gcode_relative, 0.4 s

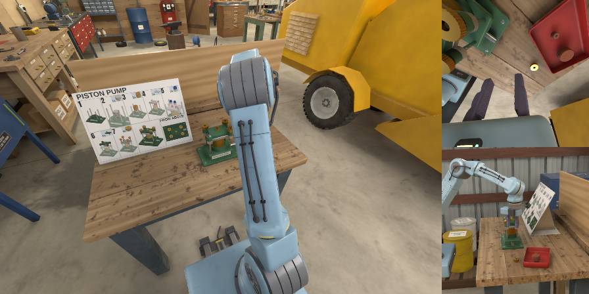R 555 -190 156, 1 0 -100, 77 -63 0, 38. Base. Camera 17 153 573, 67 -28 -69, -38 -92 0

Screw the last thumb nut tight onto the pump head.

G91 G1 X-1.2 Y-36.0 Z-25.3 A-0.3 B0.2 C45.5 S38.9
